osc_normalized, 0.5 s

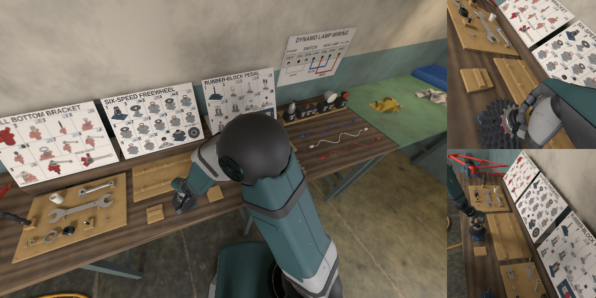R 332 391 88, 0 0 -100, 60 80 0, 0, tips 17 40 105, 19 52 106, 7 44 67. Base. Camera 17 181 795, 64 7 -77, 10 -99 0

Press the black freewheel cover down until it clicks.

[0.002, 0.006, 0.126, 0.000, 0.000, 0.000, 0.78, 0.000, -0.025, 0.000, -0.001, 0.026, 0.006, 0.000, -0.004, 0.035, 0.000, 0.000, 0.001]
